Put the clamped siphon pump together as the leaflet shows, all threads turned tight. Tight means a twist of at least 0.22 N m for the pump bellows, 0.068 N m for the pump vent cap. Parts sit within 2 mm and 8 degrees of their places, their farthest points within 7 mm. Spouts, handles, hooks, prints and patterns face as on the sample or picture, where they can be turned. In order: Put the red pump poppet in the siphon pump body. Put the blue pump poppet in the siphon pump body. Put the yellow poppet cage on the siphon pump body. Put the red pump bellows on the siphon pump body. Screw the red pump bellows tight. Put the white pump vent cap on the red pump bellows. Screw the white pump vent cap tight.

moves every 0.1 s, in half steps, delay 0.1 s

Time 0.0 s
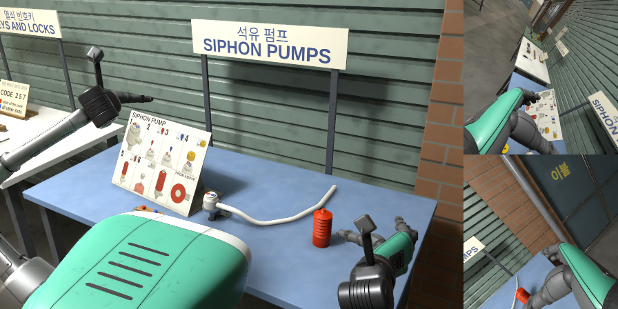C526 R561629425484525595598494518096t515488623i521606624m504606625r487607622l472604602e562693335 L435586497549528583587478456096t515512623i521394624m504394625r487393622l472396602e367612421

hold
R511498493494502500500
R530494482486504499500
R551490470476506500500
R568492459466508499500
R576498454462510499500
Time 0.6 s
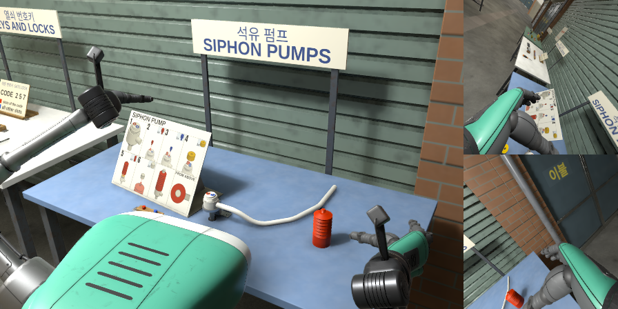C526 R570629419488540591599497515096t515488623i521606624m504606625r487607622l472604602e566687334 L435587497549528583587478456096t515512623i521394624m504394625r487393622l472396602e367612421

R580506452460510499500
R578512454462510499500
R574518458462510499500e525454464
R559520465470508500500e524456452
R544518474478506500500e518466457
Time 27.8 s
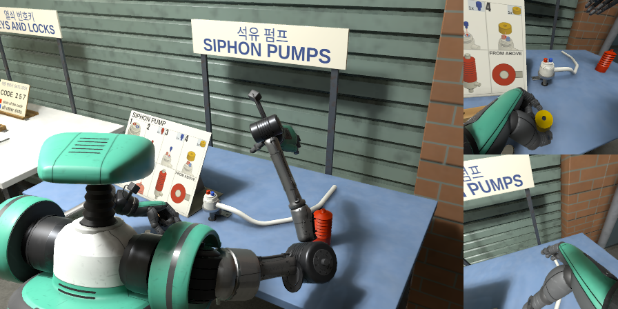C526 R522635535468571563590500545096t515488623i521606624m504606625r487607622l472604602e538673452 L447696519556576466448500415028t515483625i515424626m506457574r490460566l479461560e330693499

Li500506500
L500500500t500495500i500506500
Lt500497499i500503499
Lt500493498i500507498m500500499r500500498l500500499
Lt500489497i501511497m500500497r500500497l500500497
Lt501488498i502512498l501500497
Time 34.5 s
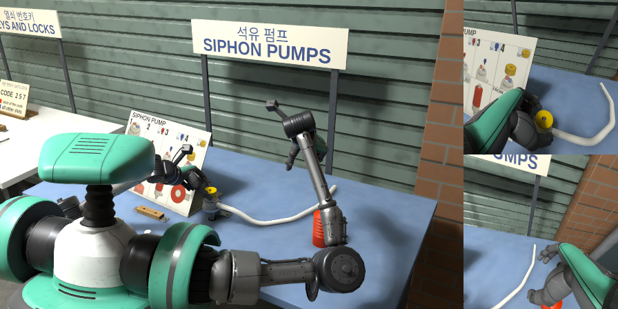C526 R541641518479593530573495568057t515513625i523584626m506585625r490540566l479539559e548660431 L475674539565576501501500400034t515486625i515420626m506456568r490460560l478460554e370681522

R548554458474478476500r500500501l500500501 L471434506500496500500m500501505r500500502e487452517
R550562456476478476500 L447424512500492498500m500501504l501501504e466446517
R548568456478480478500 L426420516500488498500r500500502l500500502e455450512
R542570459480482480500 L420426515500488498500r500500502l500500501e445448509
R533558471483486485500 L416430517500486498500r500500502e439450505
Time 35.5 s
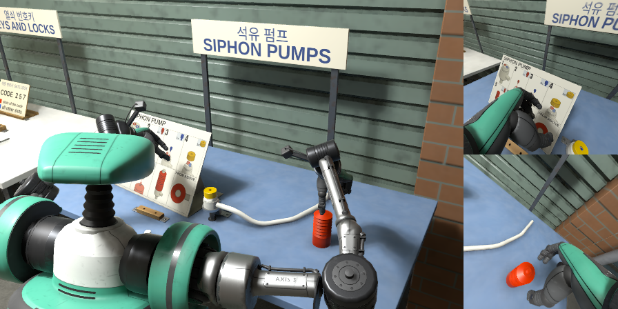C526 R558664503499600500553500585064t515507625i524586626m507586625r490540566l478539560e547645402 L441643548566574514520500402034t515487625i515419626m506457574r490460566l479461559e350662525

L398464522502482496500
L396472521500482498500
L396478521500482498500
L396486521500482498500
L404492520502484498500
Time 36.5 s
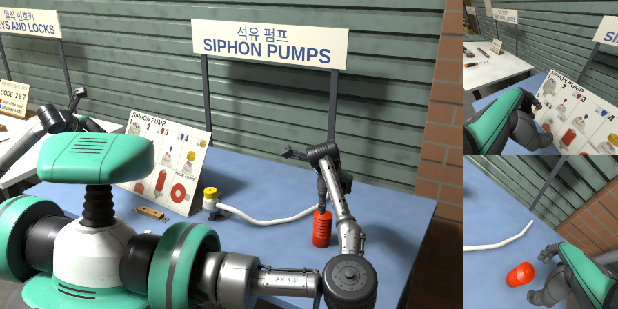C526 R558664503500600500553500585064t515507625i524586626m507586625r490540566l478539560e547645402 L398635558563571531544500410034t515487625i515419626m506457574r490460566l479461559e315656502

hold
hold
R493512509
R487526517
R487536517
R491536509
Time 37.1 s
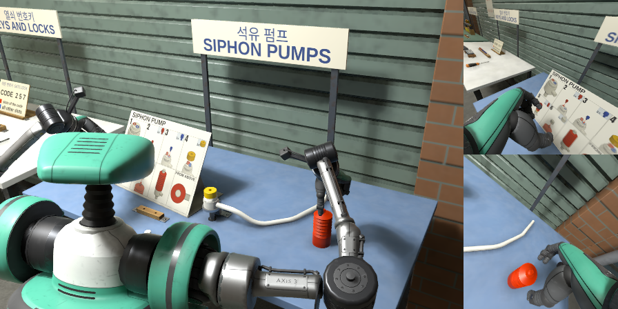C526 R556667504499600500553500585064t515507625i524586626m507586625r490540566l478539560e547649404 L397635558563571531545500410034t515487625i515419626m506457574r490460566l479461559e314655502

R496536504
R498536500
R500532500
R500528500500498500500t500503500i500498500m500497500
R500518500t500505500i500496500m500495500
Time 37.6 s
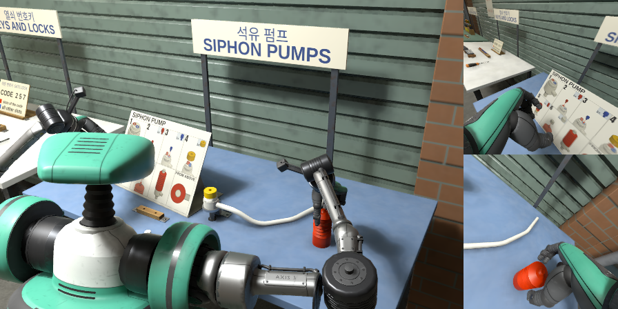C526 R555676506499600500553501585064t515507625i524586626m507586625r490540566l478539560e546643401 L397635558563571531545500410034t515487625i515419626m506457574r490460566l479461559e314655502

R500506500500500498500i500496500
R500500500500502500500t500504500i500496500m500495500
Rt500504500i500495500m500495500
Rt500504500i500495500m500495500
Rt500504500i500495500m500495500
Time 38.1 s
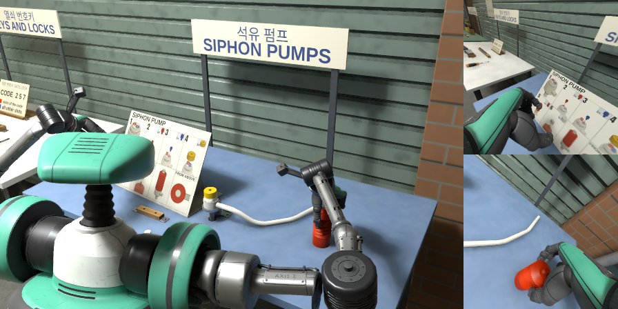C526 R555678506500600499553501585052t515513625i524581626m507579625r490540566l478539560e546643401 L397635558563571531545500410034t515487625i515419626m506457574r490460566l479461559e314655502

Rt500504500i500495500m500495500
Rt500499500i500495500m499500500
Rt500501500i500499500m500499500
Rt500508499i500497499m500497499r500501499l500500499
Rt501516498i499495499m500493499r500500497l501500497
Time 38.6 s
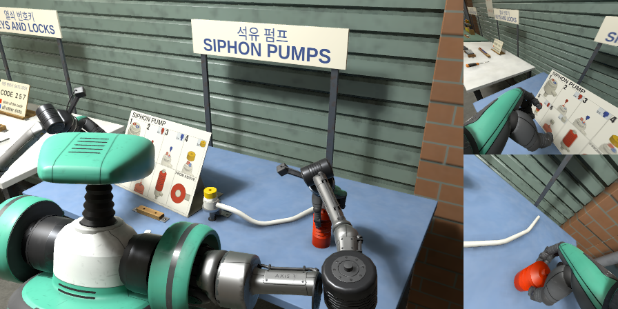C526 R555678506500600499553501585047t515514625i524575626m506576625r490540566l478539560e546643401 L397635558563571531545500410034t515487625i515419626m506457574r490460566l479461559e314655502

Rt501519497i499492499m500492498
Ri499492499r500500497
Rt501518496i499490498m500490497r500500497l501501497
Rt501518497r500500497
R500488500r500500497
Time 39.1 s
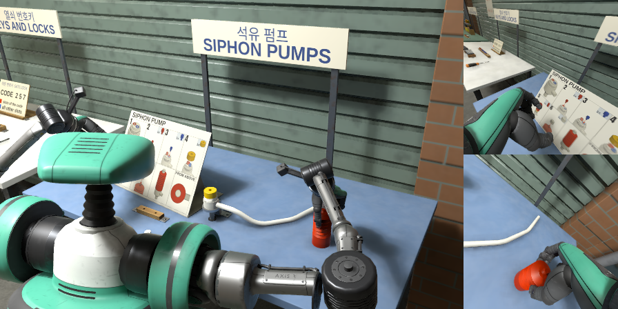C526 R555678506500600499553501585043t515517624i524575625m507575625r490540562l479540555e546643401 L397635558563571531545500410034t515487625i515419626m506457574r490460566l479461559e314655502

R498466500r500500497l500500498
R483444507500496500500
R460432517500486500500r500501497l500500498e514596573
R438430527500478500500e508584597
R423430536500472498500 Le502504502
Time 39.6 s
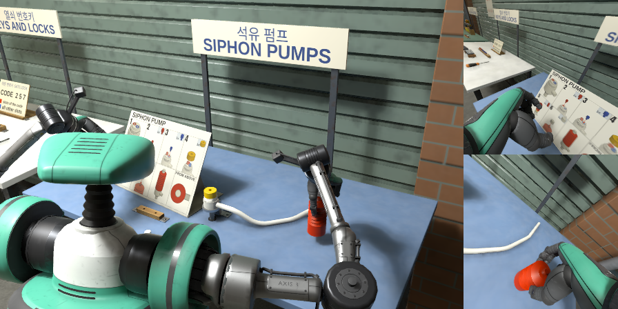C526 R549665509500600500546500589043t515516624i524575625m507574625r491541557l479540552e548658413 L398635558563571531545500410034t515487625i515419626m506457574r490460566l479461559e314655502

R412436539500470500500r499501499l500501499
R409448539500468500500
R408454541500468500500 L500498500
R406462540500466500500r500502499l500501499e488482575
R404466542500466502500e484476571
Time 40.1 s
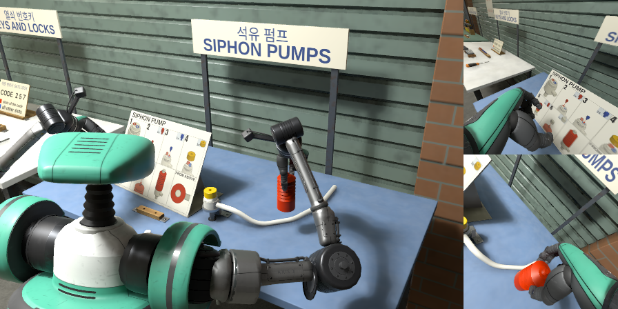C526 R529653518500600500523500597043t515516624i524575625m507574625r490541557l478541551e547663434 L397635558563571531545500410034t515487625i515419626m506457574r490460566l479461559e315656502

R404470542500466502500e483472565
R402476544500466502500e479476564
R402484544500464500500e472482566
R406490542502466500500e469492564
R413496537502470502500
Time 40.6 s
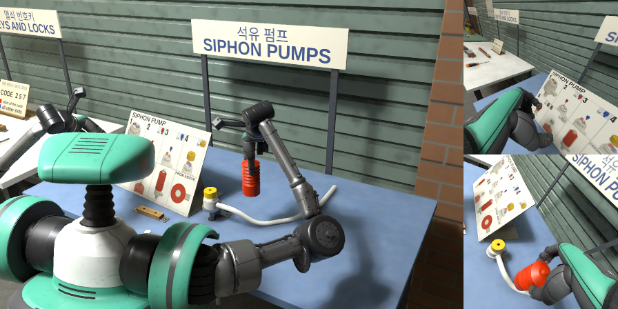C526 R502647530501600499490501599043t515516624i524575625m507574625r490543556l478542551e540656456 L397635558563571531545500410034t515487625i515419626m506457574r490460566l479461559e315656502

R429498530502476502500
R448502522500480500500
R469500513502488500500
R486500505
hold
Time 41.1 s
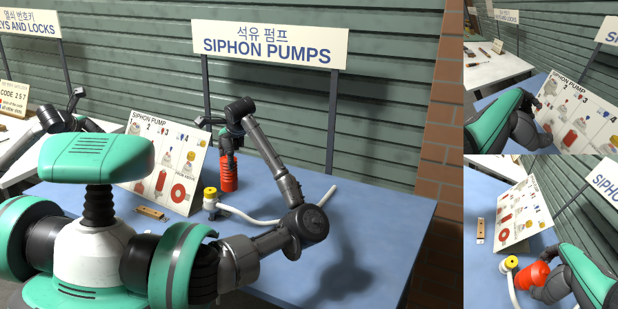C526 R490647535500600500475500597043t515516624i524575625m507574625r490543556l478542551e535656463 L397635558563571531545500410034t515487625i515419626m506457574r490460566l479461559e315656502

hold
hold
hold
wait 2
R481500506
R461502513
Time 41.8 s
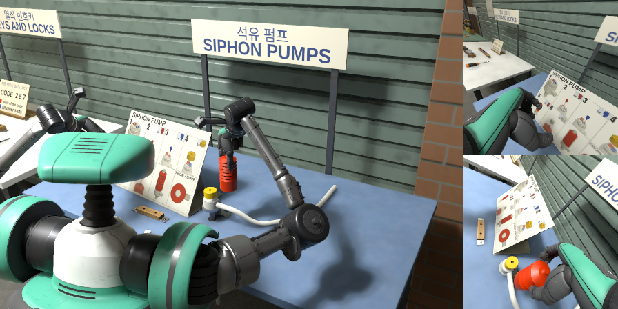C526 R490647535500600500476500597043t515516624i524575625m507574625r490543556l478542551e535656463 L397635558563571531545500410034t515487625i515419626m506457574r490460566l479461559e315656502

R447504516
R445506515
R451506514
R461508511
R477512506
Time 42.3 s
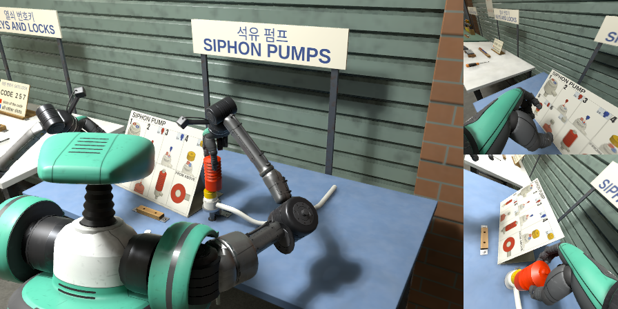C526 R477649539500600500476500597043t515516624i524575625m507574625r490543556l478542551e530655470 L397635558563571531545500410034t515487625i515419626m506457574r490460566l479461559e315656502

R490518503
R498518500
R500518500
R500516498
R500516498
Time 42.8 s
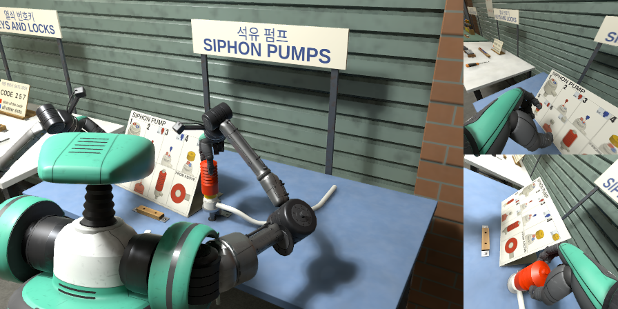C526 R475653540500600500476500597043t515516624i524575625m507574625r490543556l478542551e529657470 L397635558563571531545500410034t515487625i515419626m506457574r490460566l479461559e315656502

R500516500
R500518500
R500516500
R500514498
R500510498
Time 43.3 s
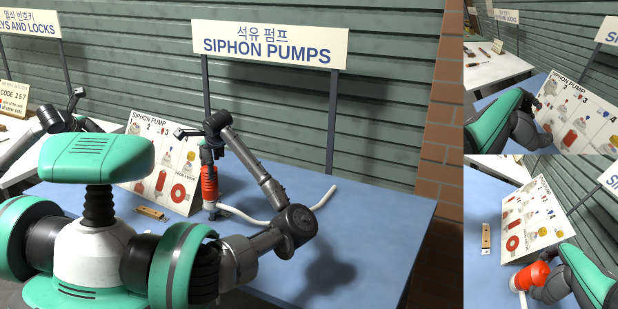C526 R475657540500600500476500597043t515516624i524575625m507574625r490543556l478542551e530660469 L397635558563571531545500410034t515487625i515419626m506457574r490460566l479461559e315656502

hold
hold
R500502498498522500500
R500500498498550500500
R498500498498582500500e491462517
R498500498500602500500e491424517
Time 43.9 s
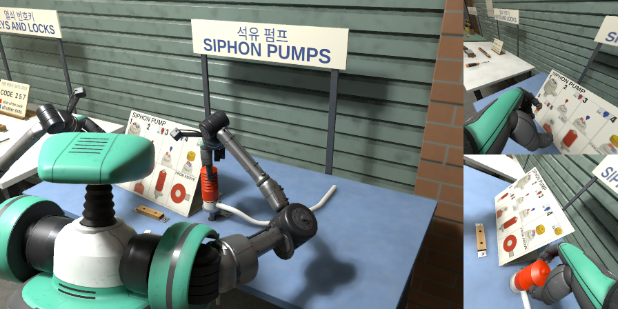C526 R475658540500600500497500600043t515517624i524575625m507575625r490543556l478542551e528657471 L397635558563571531545500410034t515487625i515419626m506457574r490460566l479461559e315656502

R498502498500614498500t503518497m499490498e480394520
R500502498500616498500e464384523
R498502498498616498500e446370520
R498502498498618500500e429354510 Le498498498
R500502496498618498500e409356503
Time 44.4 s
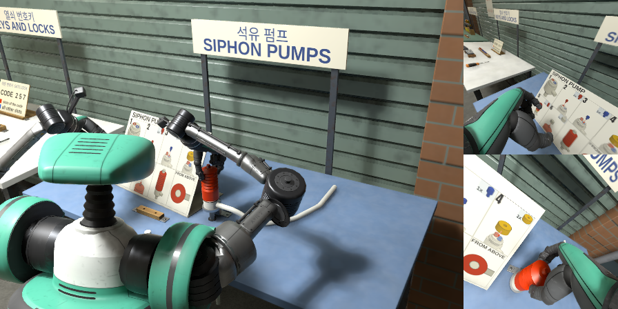C526 R475658540499600500574501567043t516517624i524575625m506575625r490543556l478542551e522635475 L397635558563571531545500410034t515487625i515419626m506457574r490460566l479461559e315656502

R500502496500618498500e395382503
R500502498500618498500e385410505
R500502498500614500500t499513498i499492499m500493498e383434506
R500500498500592500500t500505500i500497500m500498500e401460506
R500500498500566500500t500499500i500501500m500501500e427478504
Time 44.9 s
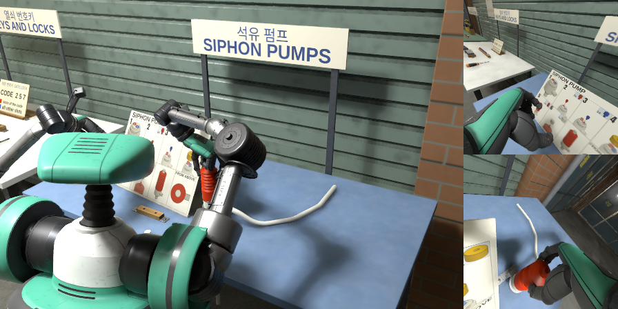C526 R475658540500600500596500473043t518517625i524575625m506574625r490543556l478542551e497608476 L397635558563571531545500410034t515487625i515419626m506457574r490460566l479461559e315656502

R500500498500534500500t500499500i500502500m500502500
Rt500499500i500503500m500502500
R500500498500502500500t500499500i500503500m500503500
Rt500497500i500504500m500505500r500499501l500499501
R500498500t499497500m500505500r500499502
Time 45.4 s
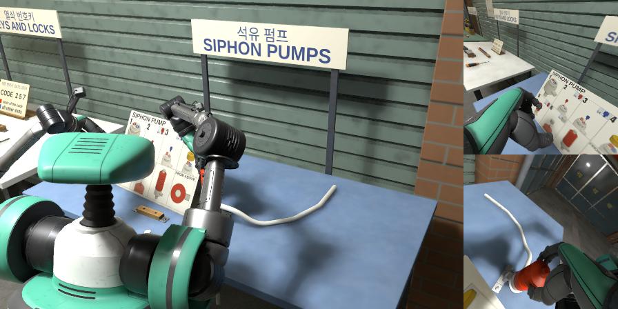C526 R475658539499600500584501445049t517514625i524578625m506577625r490543556l478542551e488605477 L397635558563571531545500410034t515487625i515419626m506457574r490460566l479461559e315656502

Rt498498500r500498506l500499504
Rt498500500r500499504l501497505
R500500500500488500500r500497505l501498506
R500498502500466500500r500498503
R500498502500436500500r500499503l500501503e523472470
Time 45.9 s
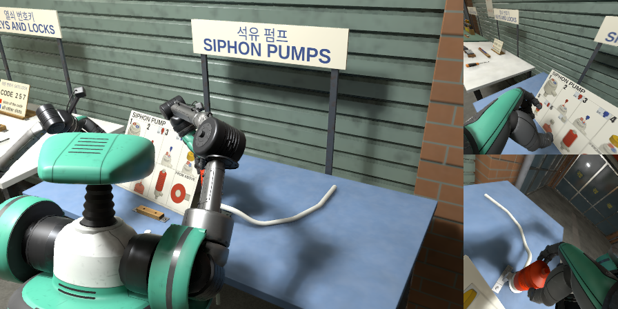C526 R475658540499600500585500447054t516512625i524581625m506581625r490541561l479539556e488605476 L397635558563571531545500410034t515487625i515419626m506457574r490460566l479461559e315656502

R500498500500408500500r500500502l500500502e553474460
R500498498500392500500
R500496500502386500500r500501502
R500498500502386500500e598508450
R500498500500386500500
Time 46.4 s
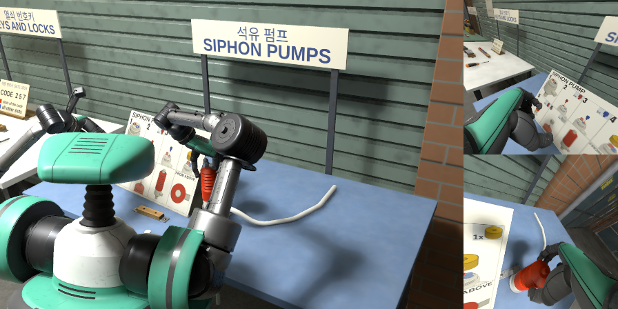C526 R475658540500600500595500531054t515512625i524581625m506581625r490540565l478539559e507601464 L397635558563571531544500410034t515487625i515419626m506457574r490460566l479461559e315656502

R500500498500386500500
R500500498500386500500
R500502498500386502500e588552451
R500500500500386502500
R500500500500386502500
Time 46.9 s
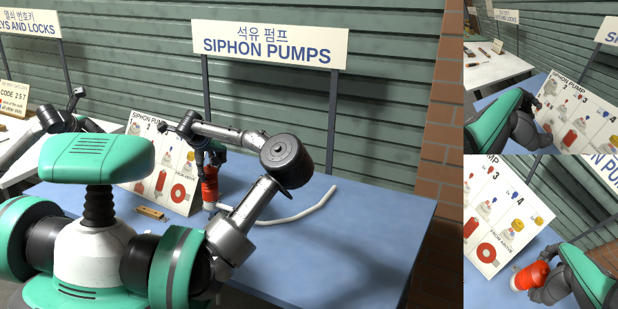C526 R475658540501600499535500594054t515512625i524581625m506581625r490540566l478539559e526609454 L397635558563571531544500410034t515487625i515419626m506457574r490460566l479461559e315656502

R502502500500386502500e547566486
R502502500498386502500
R502502500498386502500
R500502500498386502500
R498502500498386502500e481540559
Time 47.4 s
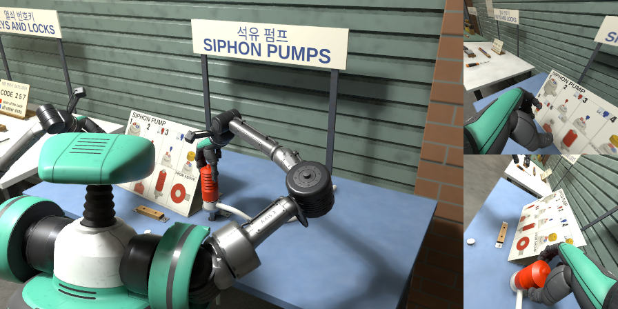C526 R475658540502600500440501580054t515512625i524581625m506581625r490540566l478539559e536625453 L397635558563571531545500410034t515487625i515419626m506457574r490460566l479461559e315656502

R498500500500384502500
R498500500500384502500
R498500500498384502500e429516582
R498500500498384500500
R498500498500398500500t500505500i500495500m500495500e414490569
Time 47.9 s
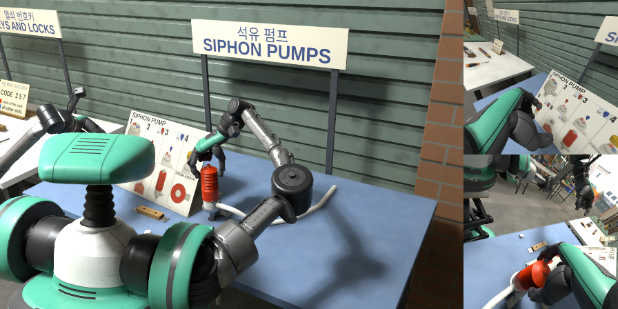C526 R475658540500600500400500493054t515512625i524581625m506582625r490540566l478539559e526633470 L397635558563571531545500410034t515487625i515419626m506457574r490460566l479461559e315656502

R498502498500422500500
R500498498500452498500i500495500m501495500
R500500498498478498500t499499500i500495500m501495500
Ri500495500m500495500
R498500500i500495500m500499500
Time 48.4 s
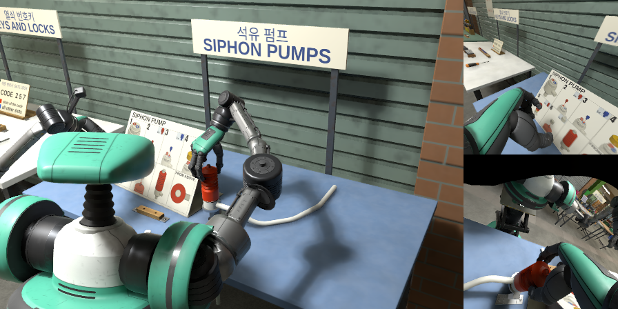C526 R475658539499600500421500439047t516514625i524576625m506576625r490540566l478539559e512632481 L397635558563571531544500410034t515487625i515419626m506457574r490460566l479461559e315656502

Rt500504500i500499500m500499500
R500500500500504500500t500512499i499497500m500496499r500500498l501501499
R500498502500524500500t501518497i499495499m500493498r500500497l501500497
R500498502500548500500t501519496i499492498m500492497e545496468
R500498500502578498500t501520496i499490498m500490497r500500497l501500497
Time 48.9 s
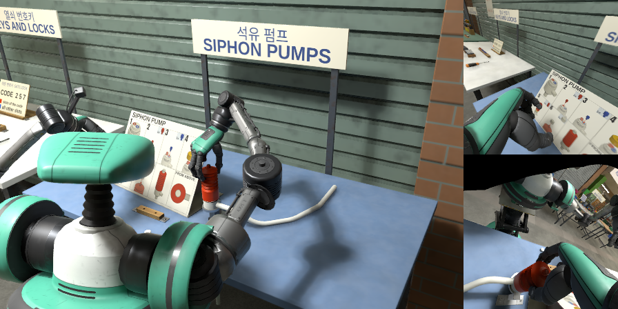C526 R475658540500600500417500444044t515515625i524574626m506574626r490540565l479539558e513632481 L397635558563571531545500410034t515487625i515419626m506457574r490460566l479461559e315656502

R500498500500600498500t500519497r500500497l501501497
R500498500500612500500e583490415
R502498500502616500500r500500497l500500498
R502498498502616500500t501519497r500500497l500500498
R502498498502616500500e538464423
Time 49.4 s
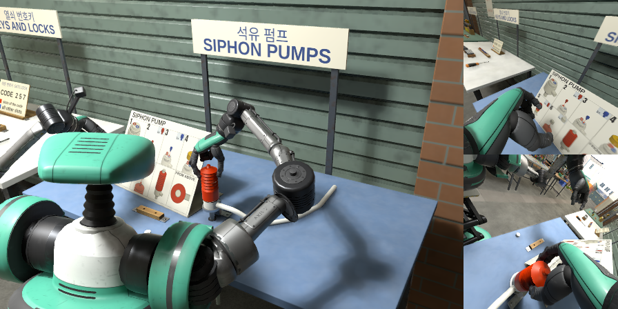C526 R475658540501600499403501523043t515516625i524573625m507574625r491540560l479540554e531630464 L397635558563571531544500410034t515487625i515419626m506457574r490460566l479461559e315656502

R502498500502616500500
R502498498500616500500t503518497r499501498l500501499e500438448
R502498498500616500500
R500498498500616498500
R500498498500616496500i498489498m499489497r500501499l500501499
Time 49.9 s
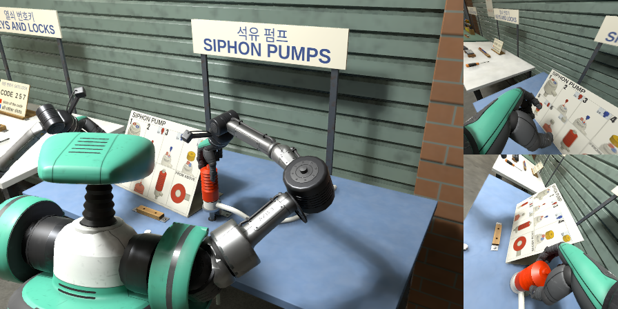C526 R475658540499600499467500594043t515516625i524574626m507574625r490541557l479540552e534618450 L397635558563571531545500410034t515487625i515419626m506457574r490460566l479461559e315656502

R500498496500616498500e441448533
R500498498500616498500
R500498498498616498500r500502499e426474564
R500498496498616498500
R500500498498616498500e408482565
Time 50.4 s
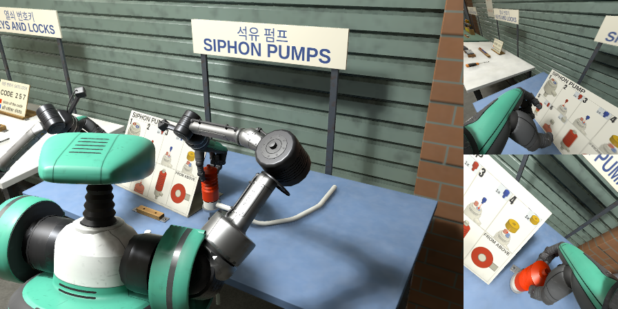C526 R476658540499600500561501579043t516516625i524574626m506574625r490542556l478541551e520606458 L397635558563571531545500410034t515487625i515419626m506457574r490460566l479461559e315656502

R498498498498616498500e399482558
R498498498498616498500
R498498498498616498500e417516557
R498498498498612500500t500514498i499492499m500492499e426522550
R496498498498590500500t500505500i500497500m500497500e429510532
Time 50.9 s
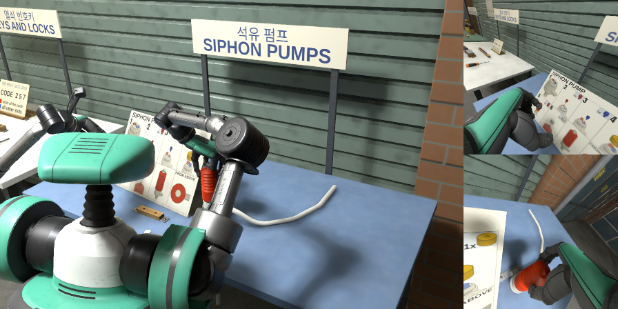C526 R476659540499600501600501491043t517516625i524574626m506574625r490543556l478541551e499605473 L397635558563571531545500410034t515487625i515419626m506457574r490460566l479461559e315656502

R496498498498562500500t500499500i500501500m500501500e439498515
R496498500500532500500t500499500i500501500
R498498500500512500500t500498500i500502500m500502500
Rt500497500i500502500m500502500
Rt500495500i499506500m500505500r500499501l500499501
